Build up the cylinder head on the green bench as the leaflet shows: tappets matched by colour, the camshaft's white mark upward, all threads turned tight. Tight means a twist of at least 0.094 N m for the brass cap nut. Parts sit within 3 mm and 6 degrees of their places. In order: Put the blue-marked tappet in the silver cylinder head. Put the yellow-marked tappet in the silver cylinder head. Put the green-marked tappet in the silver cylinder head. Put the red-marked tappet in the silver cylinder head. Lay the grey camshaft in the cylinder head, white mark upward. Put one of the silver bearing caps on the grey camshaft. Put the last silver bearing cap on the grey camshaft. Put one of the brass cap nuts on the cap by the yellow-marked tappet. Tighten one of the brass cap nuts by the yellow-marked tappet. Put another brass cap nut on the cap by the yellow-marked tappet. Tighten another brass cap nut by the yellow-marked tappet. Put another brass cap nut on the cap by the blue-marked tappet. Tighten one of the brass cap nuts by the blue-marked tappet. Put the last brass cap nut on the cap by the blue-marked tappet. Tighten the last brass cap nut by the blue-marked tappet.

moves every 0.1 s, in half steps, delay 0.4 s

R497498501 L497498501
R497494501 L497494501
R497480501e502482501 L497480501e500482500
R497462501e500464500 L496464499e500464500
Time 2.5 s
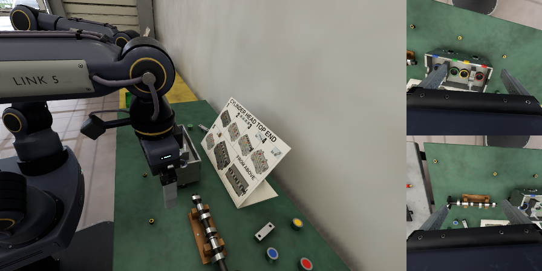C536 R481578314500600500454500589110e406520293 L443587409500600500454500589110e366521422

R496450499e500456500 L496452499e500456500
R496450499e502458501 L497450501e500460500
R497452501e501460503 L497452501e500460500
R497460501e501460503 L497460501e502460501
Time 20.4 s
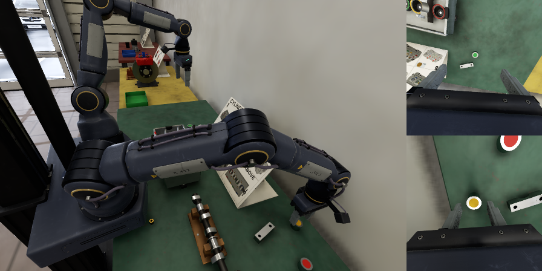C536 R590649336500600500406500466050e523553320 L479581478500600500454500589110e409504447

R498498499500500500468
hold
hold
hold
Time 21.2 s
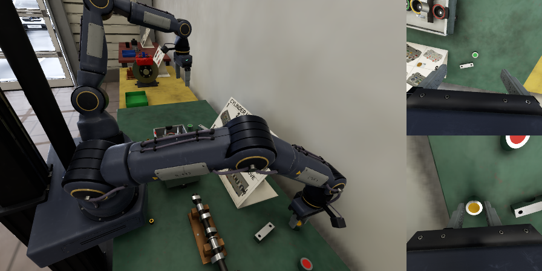C536 R590653336500600500406500466032e524555320 L479581478500600500454500589110e409504447

R485452501
R456442505
R423442508
R402450510
R394458513
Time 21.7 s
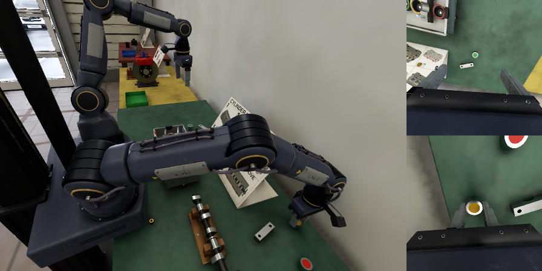C536 R589650336500600500406500466031e522551320 L479582478500600500454500589110e409504447

R396462520
R401464526
R401462531
R404460536
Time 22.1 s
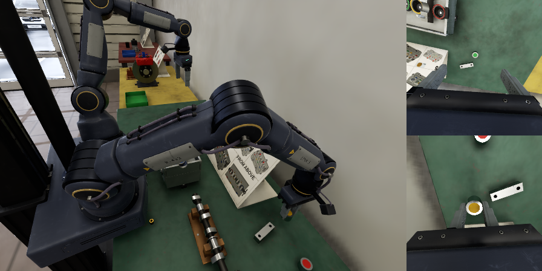C536 R572639338501600500406501466031e511531317 L479581478500600500454500589110e409504447

R406460543
R408460549
R413462553
R417462559
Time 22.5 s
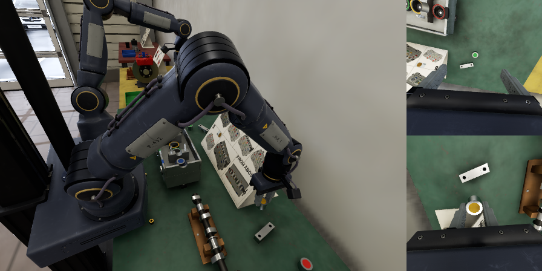C536 R551630344501600500406501466031e498517317 L479581478500600500454500589110e409504447

R420460564
R423460567
R428462571
R429462573
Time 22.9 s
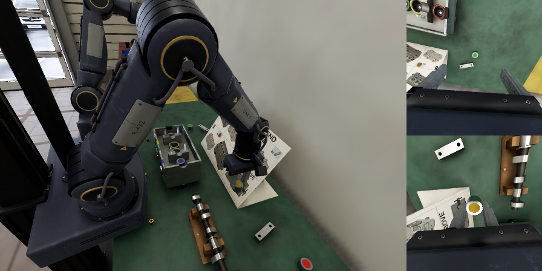C536 R531622356500600500406500466031e487509318 L479581478500600500454500589110e409504447

R427462575
R427462573
R427460575
R429460575
